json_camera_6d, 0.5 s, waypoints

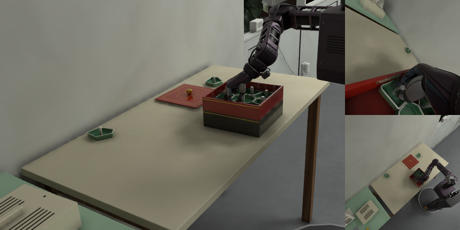R 224 -45 1492, -1 91 41, -100 -3 3, 6, tips 12 30 105, 20 48 106, 6 48 106, -8 35 51, -18 34 46. Base. Camera 673, -8 -91 -40
{"arm": {"position": [0.224, -0.045, 1.492], "rotation": [-0.044, 0.413, -0.910, -0.999, -0.031, 0.035], "gripper": 0.006, "thumb": [0.012, 0.030, 0.105], "index": [0.020, 0.048, 0.106], "middle": [0.006, 0.048, 0.106], "ring": [-0.008, 0.035, 0.051], "little": [-0.018, 0.034, 0.046]}, "base": [0.000, 0.000, 0.000]}

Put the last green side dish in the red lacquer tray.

{"arm": {"position": [0.225, -0.044, 1.492], "rotation": [-0.036, 0.412, -0.910, -0.999, -0.028, 0.026], "gripper": 0.008, "thumb": [0.012, 0.027, 0.105], "index": [0.020, 0.050, 0.106], "middle": [0.006, 0.050, 0.106], "ring": [-0.008, 0.034, 0.051], "little": [-0.018, 0.034, 0.046]}, "base": [0.000, 0.000, 0.000]}
